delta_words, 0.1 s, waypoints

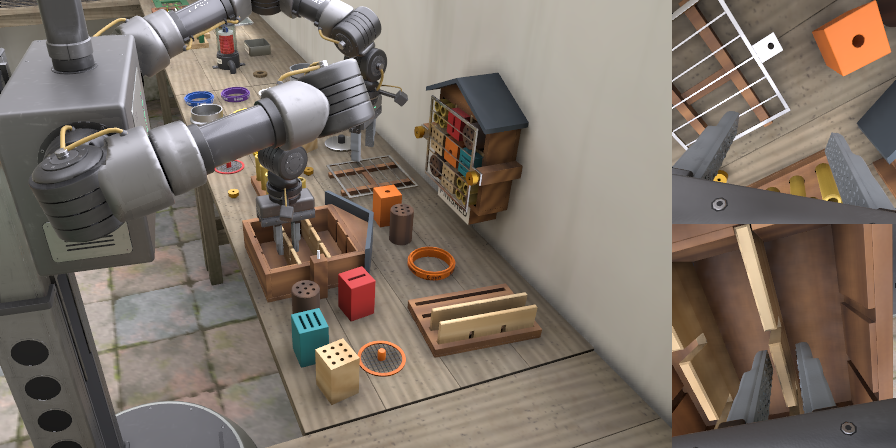R -102 735 1059, 0 100 0, -94 0 -34, 22. L 63 638 1327, 0 100 0, -41 0 -91, 76. Base. Camera 1585, 0 54 84, 100 0 0

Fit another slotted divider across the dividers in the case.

R right 1 up 53 tipaway 0 L down 1 B501500500
